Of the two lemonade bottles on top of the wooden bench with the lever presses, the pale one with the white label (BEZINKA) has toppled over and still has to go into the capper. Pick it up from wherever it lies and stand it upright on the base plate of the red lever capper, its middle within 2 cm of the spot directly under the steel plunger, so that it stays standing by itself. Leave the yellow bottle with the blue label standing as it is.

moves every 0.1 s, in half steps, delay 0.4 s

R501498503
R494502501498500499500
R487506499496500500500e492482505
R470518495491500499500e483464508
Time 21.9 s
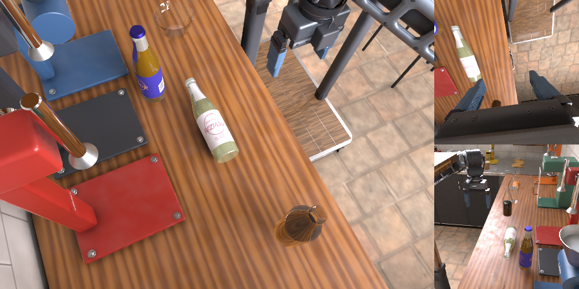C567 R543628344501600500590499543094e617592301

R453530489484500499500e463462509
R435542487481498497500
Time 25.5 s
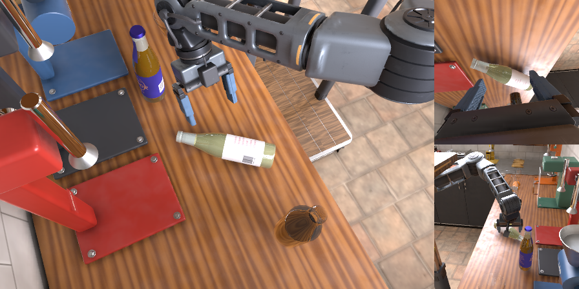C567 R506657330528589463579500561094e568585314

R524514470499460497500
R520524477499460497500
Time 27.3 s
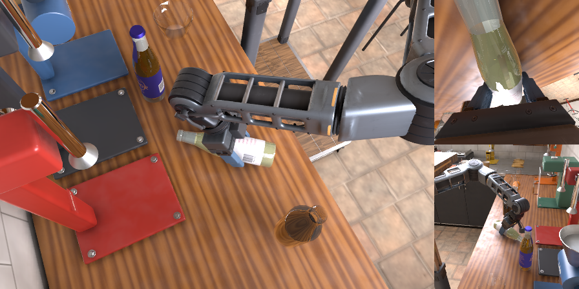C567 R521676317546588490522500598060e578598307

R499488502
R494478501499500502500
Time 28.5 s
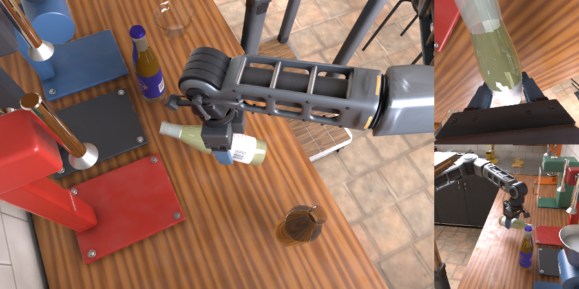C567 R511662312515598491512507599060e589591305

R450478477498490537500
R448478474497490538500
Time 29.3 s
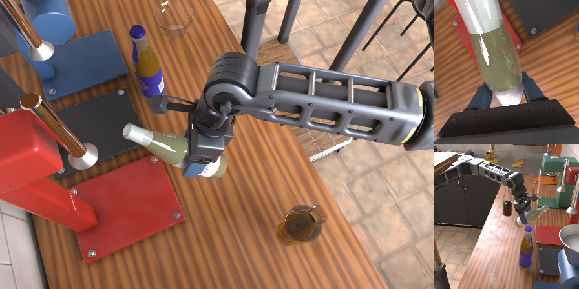C567 R489654302465593486491511599060e599596301

R449490476497490538500
R451492476497490538500
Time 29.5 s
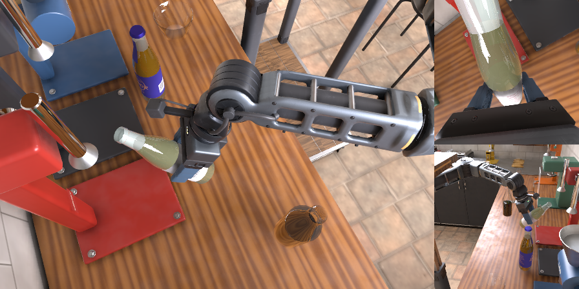C567 R484653299454587484486511598060e600600301

R452492479497490538500
R454492480497490538500
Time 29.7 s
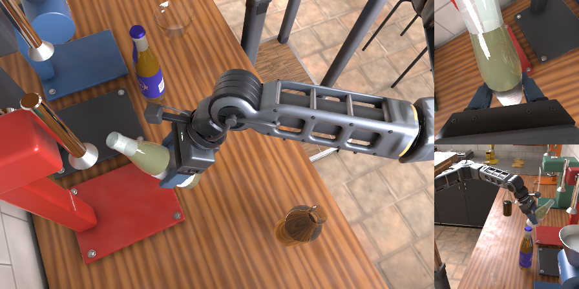C567 R478653296443580481480509598060e600604300

R459492483496490536500
R464494486498490532500
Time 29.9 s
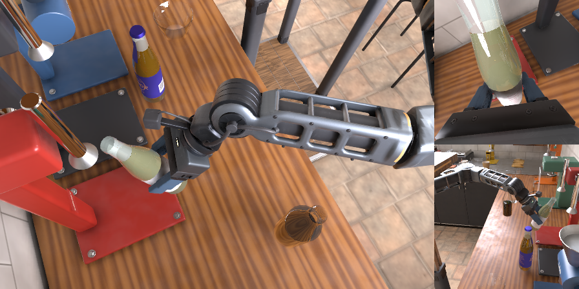C567 R473653293434572478476507597060e601610300

R470496490498494525500
R477496492499496516500
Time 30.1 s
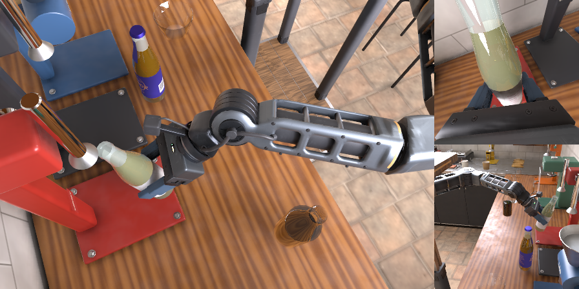C567 R468652291426562475472505596060e600616300

R487496499497498508500
hold
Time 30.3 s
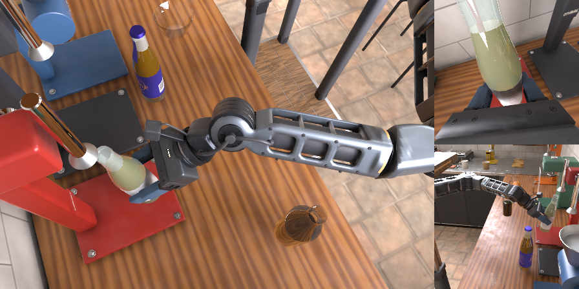C567 R464652289420553472468502595060e600624301

hold
hold
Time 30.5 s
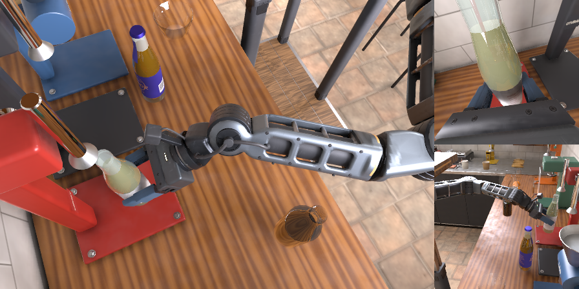C567 R461652287417548471467500594060e599628301

R492496497
R478500493
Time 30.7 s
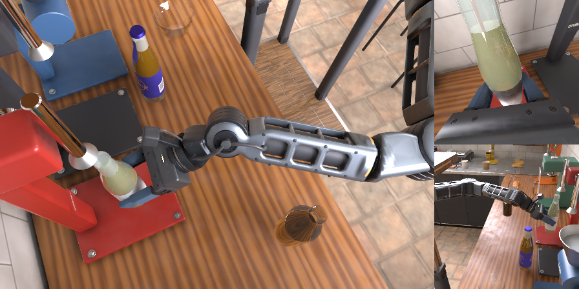C567 R460653288417547470466500594060e598629302

R470510490
R470518490501500503500
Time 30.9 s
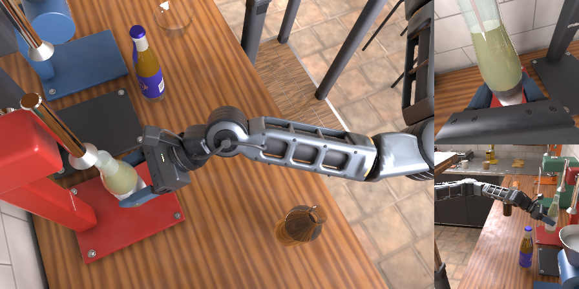C567 R460652288417547470466500594060e598629302

R480520494e482512505
R491518499
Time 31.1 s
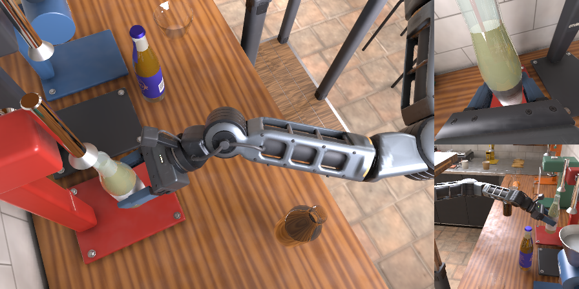C567 R458653287417547470466500594060e596629302

R499512502
R502506501
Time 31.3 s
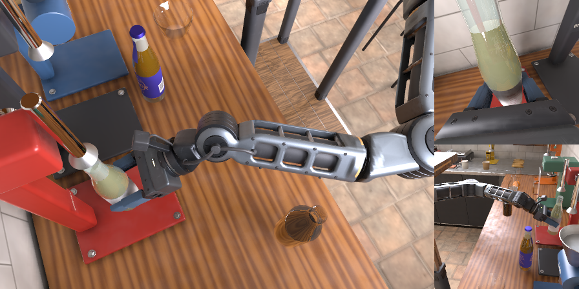C567 R455655285417546470466500594060e593631303

R502502504
hold
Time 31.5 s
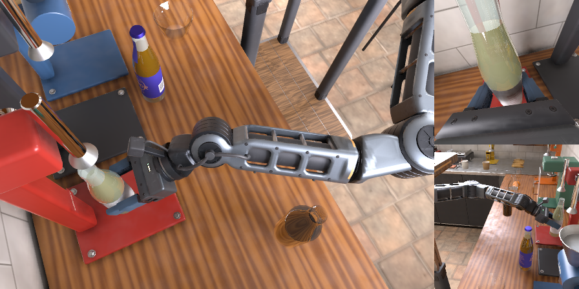C567 R453658285416546470466500594060e592632303

R501502503
hold
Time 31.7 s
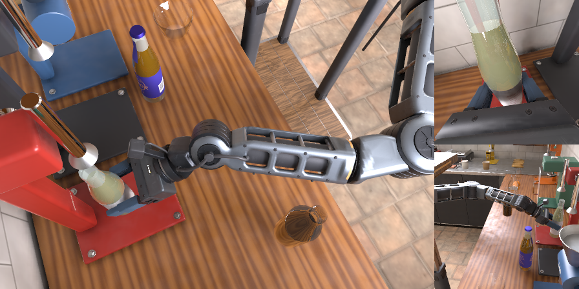C567 R453659285416545470466500594060e592633303

R499504502501500498534
R499502502
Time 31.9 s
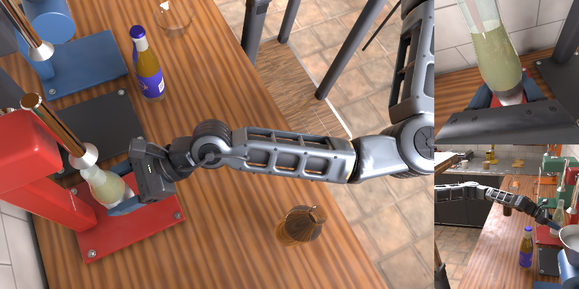C567 R453659285416545470466500594060e592633303

hold
R501498503
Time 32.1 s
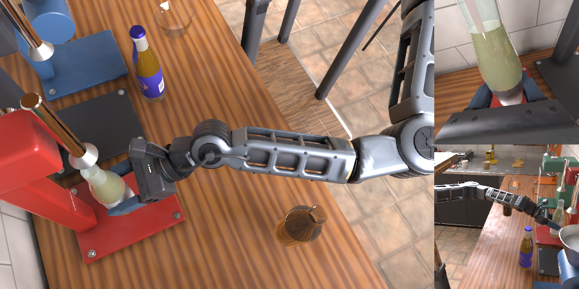C567 R453659285416545470466500594060e592633303

hold
hold
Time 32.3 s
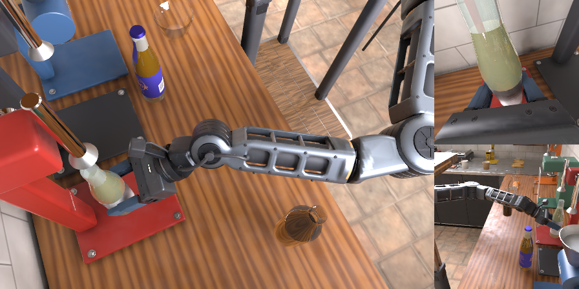C567 R453659285416546470466501594063e592633303

R503494502
R511490505
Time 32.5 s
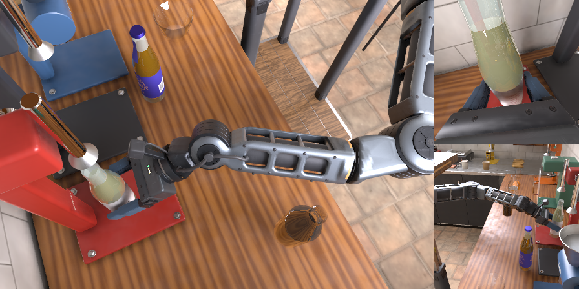C567 R453659285416546470466500594081e592633303

R522482510
R541468517
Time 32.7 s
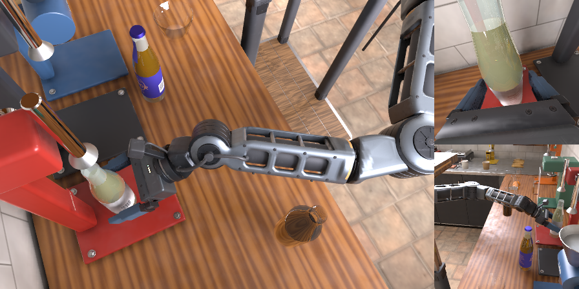C567 R453659285416546470466500594094e592633303

R558454525e555484488
R568440527e564470486
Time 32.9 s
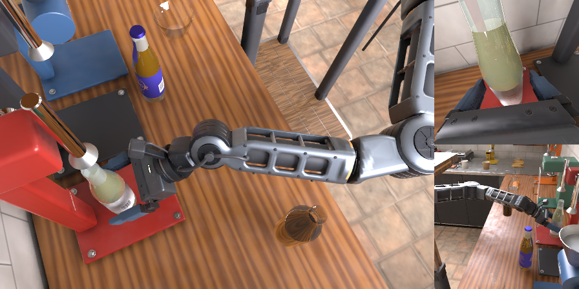C567 R454659285416546470466500594094e593632303

R568430527e565462487
R560428525e554454490
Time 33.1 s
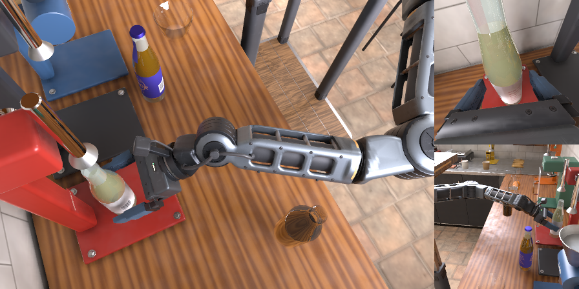C567 R458656286416546470466500594094e596632302

R552430522
R537444517
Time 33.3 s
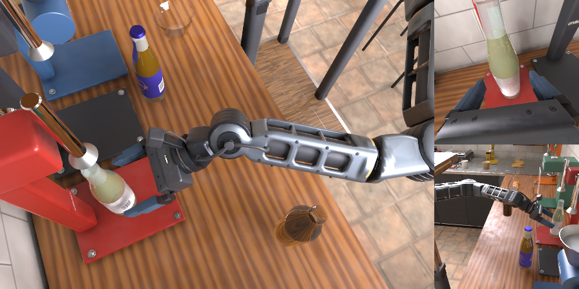C567 R465650289416546470466500594094e603629301

R521462509
R508480505
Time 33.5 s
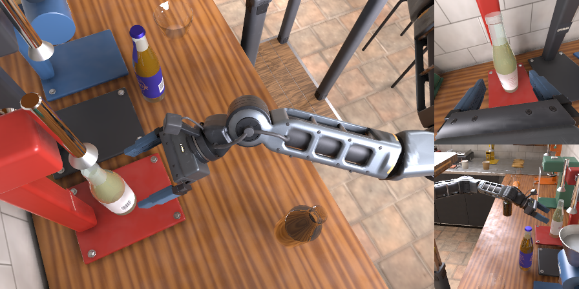C567 R471643291416546470466500594094e609625300

hold
R501496503
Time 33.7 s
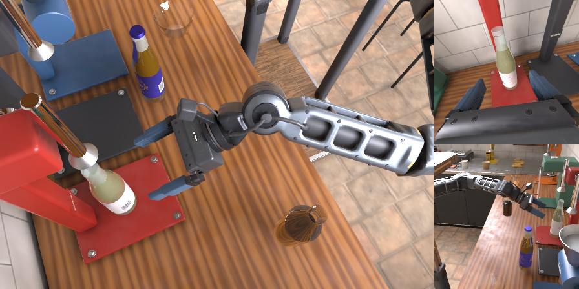C567 R476637293416546470466500594094e613621299

hold
hold
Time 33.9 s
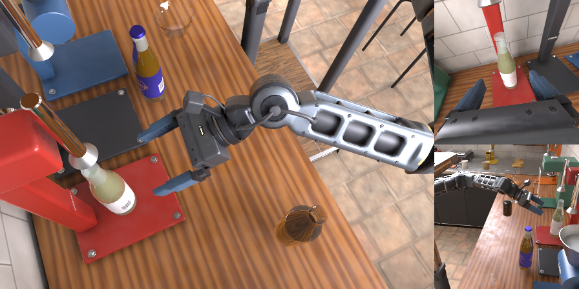C567 R477635293416546470466500594094e614620299

hold
hold
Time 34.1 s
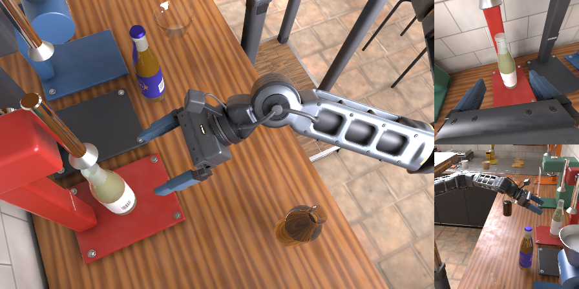C567 R477635293416546470466500594094e614620299

hold
hold
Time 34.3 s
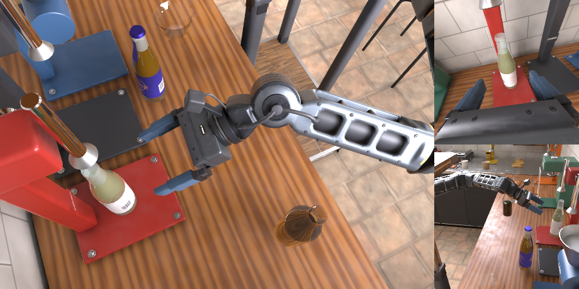C567 R477635293416546470466500594094e614620299

hold
hold
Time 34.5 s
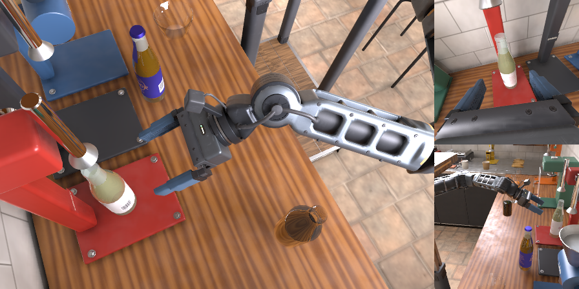C567 R477635293416546470466500594094e614620299

hold
hold
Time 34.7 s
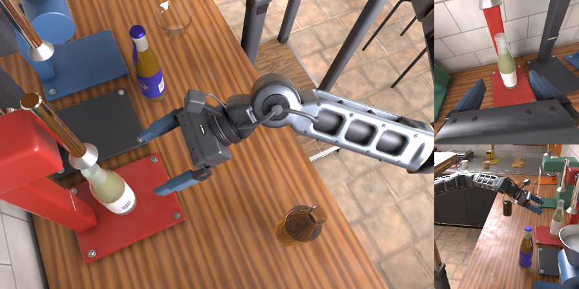C567 R477635293416546470466500594094e614620299

hold
hold
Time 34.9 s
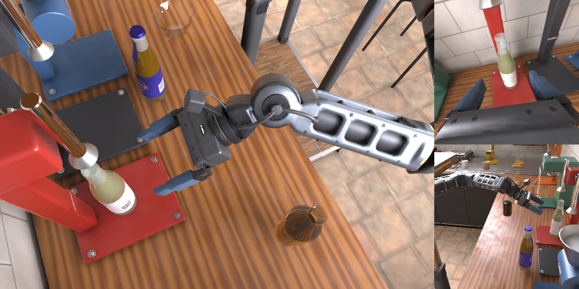C567 R477635293416546470466500594094e614620299

hold
hold
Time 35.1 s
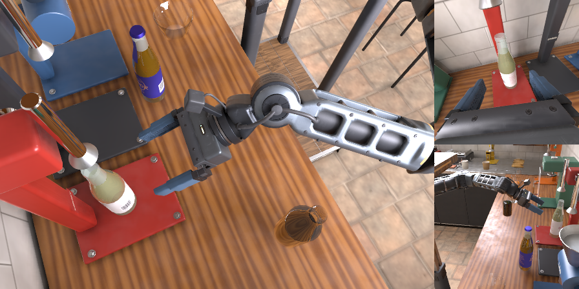C567 R477635293416546470466500594094e614620299

hold
hold
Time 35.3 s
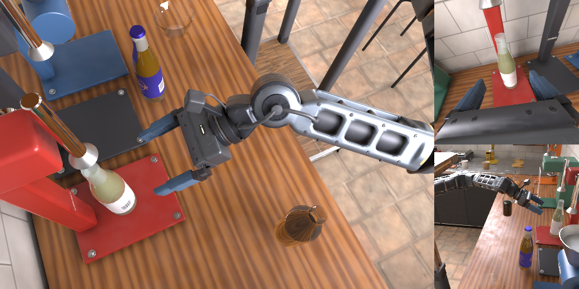C567 R477635293416546470466500594094e614620299

done
